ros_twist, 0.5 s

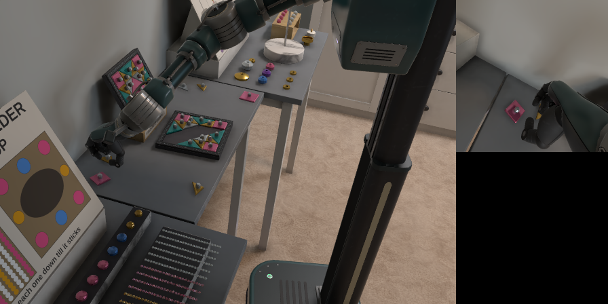R 633 65 847, 4 -2 -100, 91 -42 4, 14, tips 18 27 106, 17 67 108, 6 43 74, -10 40 66, -22 39 59. Base. Camera 333 1042 1640, -1 -80 -60, -100 -5 8

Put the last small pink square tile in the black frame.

twist: {linear: {x: 0.021, y: 0.016, z: -0.050}, angular: {x: -0.01, y: 0.00, z: 0.10}}
gripper: {position: 0.014}
thumb: {thumb_x: 0.000, thumb_y: 0.000, thumb_z: 0.000}
index: {index_x: 0.000, index_y: 0.000, index_z: 0.000}
middle: {middle_x: 0.000, middle_y: 0.000, middle_z: 0.000}
ring: {ring_x: 0.000, ring_y: 0.000, ring_z: 0.000}
little: {little_x: 0.000, little_y: 0.000, little_z: 0.000}
cmd_vel: {linear: {x: 0.000, y: 0.000}, angular: {z: 0.000}}
